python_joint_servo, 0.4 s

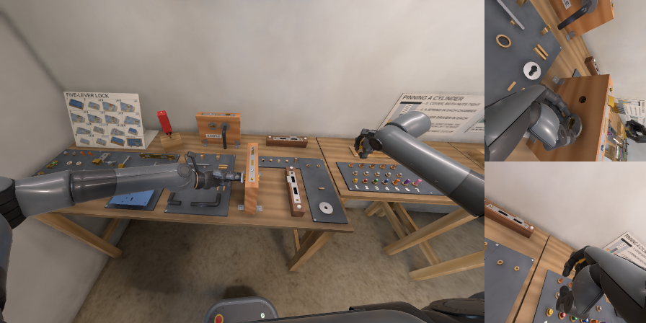R joints 12 78 -14 98 54 -61 44, 589 -525 163, 0 0 -100, 92 -39 0, 8, tips 18 29 108, 25 63 109, 6 44 75, -13 40 66. L joints 64 61 -85 109 136 -9 68, 535 -18 121, -15 -99 1, -66 10 75, 26, tips 17 -24 124, 25 -68 125, 6 -64 124, -13 -42 57. Torso joints 705. Base. Camera 131 -6 613, 70 -5 -71, -7 -100 0
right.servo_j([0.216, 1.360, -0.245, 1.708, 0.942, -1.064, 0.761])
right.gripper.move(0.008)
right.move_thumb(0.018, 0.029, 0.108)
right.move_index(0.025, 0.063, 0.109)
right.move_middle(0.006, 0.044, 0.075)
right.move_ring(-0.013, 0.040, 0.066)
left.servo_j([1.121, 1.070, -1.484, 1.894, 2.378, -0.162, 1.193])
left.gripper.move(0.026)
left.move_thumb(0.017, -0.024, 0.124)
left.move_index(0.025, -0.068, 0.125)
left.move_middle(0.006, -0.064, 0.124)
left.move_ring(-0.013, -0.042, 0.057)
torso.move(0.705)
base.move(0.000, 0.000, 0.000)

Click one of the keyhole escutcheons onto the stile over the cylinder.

right.servo_j([0.215, 1.360, -0.245, 1.709, 0.942, -1.064, 0.761])
right.move_middle(0.006, 0.044, 0.076)
left.servo_j([1.129, 1.059, -1.495, 1.891, 2.375, -0.151, 1.199])
left.gripper.move(0.011)
left.move_thumb(0.018, -0.031, 0.123)
left.move_index(0.025, -0.062, 0.124)
left.move_ring(-0.013, -0.041, 0.058)
